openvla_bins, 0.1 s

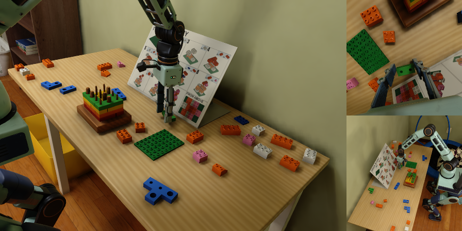R -32 -13 949, -8 84 53, -42 -51 75, 57. Base. Camera 539, 7 -84 -53

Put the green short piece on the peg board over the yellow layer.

124 114 121 127 134 132 91 128 128 128
